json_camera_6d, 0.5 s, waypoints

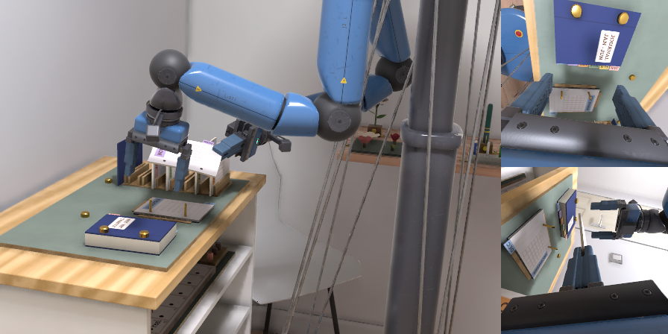R -68 -33 1611, -59 36 -72, 24 -77 -59, 4. L -189 18 1438, -18 88 44, -94 -29 18, 94. Base. Camera 1412, 4 -96 -27
{"right": {"position": [-0.068, -0.033, 1.611], "rotation": [0.771, 0.518, -0.370, 0.238, -0.774, -0.587], "gripper": 0.004}, "left": {"position": [-0.189, 0.018, 1.438], "rotation": [-0.286, 0.385, -0.877, -0.940, -0.289, 0.179], "gripper": 0.094}, "base": [0.000, 0.000, 0.000]}

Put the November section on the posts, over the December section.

{"right": {"position": [-0.089, 0.026, 1.613], "rotation": [0.719, 0.336, -0.608, 0.071, -0.906, -0.417], "gripper": 0.000}, "left": {"position": [-0.189, 0.018, 1.439], "rotation": [-0.286, 0.385, -0.877, -0.940, -0.289, 0.179], "gripper": 0.094}, "base": [0.000, 0.000, 0.000]}
